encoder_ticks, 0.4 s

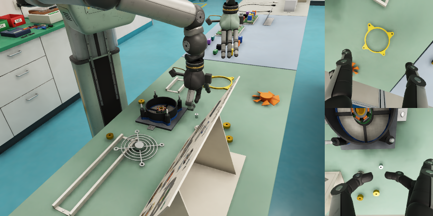R joints 94 -9 -115 79 -66 8 61, 479 95 57, 0 -1 -100, -46 89 -1, 24, tips 0 -22 129, 23 101 131, 0 20 130, -23 102 129. L joints 124 81 -127 128 -83 3 92, 370 395 162, 0 -2 -100, -72 70 -1, 126, tips 0 75 145, 23 -74 148, 0 -74 147, -23 -100 131. Torso joints 758. Base. Camera 1059 -462 573, -68 49 -54, 62 78 -8
3112,1951,735,2943,1300,2144,2738,24,0,-22,129,23,101,131,0,20,130,-23,102,129,3460,2966,602,3509,1098,2079,3094,126,0,75,145,23,-74,148,0,-74,147,-23,-100,131,758,0,0,2048

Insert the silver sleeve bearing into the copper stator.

3079,1931,718,2900,1321,2132,2722,24,0,-21,129,23,103,129,0,19,130,-23,102,129,3460,2966,602,3508,1098,2079,3094,109,0,64,145,23,-63,147,0,-61,147,-23,-102,129,758,0,0,2048
